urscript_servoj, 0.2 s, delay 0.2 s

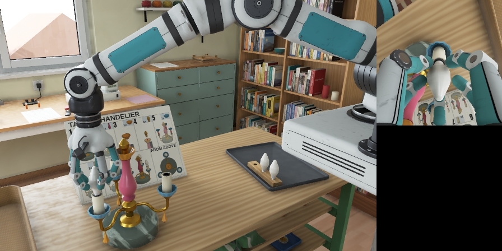R joints -62 59 60 0 61 51, 385 620 234, 0 0 -100, 98 18 0, 41, tips 0 -28 146, 27 -9 146, 17 23 147, -16 23 146, -27 -9 147. Torso joints 850. Base. Camera -332 748 628, 82 -46 -34, -49 -87 -1
servoj([-1.0852, 1.0250, 1.0459, 0.0057, 1.0640, 0.8972])
rq_move(189)
set_thumb([0.000, -0.028, 0.146])
set_index([0.027, -0.009, 0.146])
set_middle([0.017, 0.023, 0.147])
set_ring([-0.016, 0.023, 0.146])
set_little([-0.027, -0.009, 0.147])
set_torso([0.850])
set_base([0.000, 0.000, 0.0000])

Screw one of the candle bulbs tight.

servoj([-1.0850, 1.0244, 1.0462, 0.0062, 1.0638, 0.0474])
rq_move(190)
set_thumb([0.000, -0.028, 0.147])
set_base([0.000, 0.000, -0.0004])
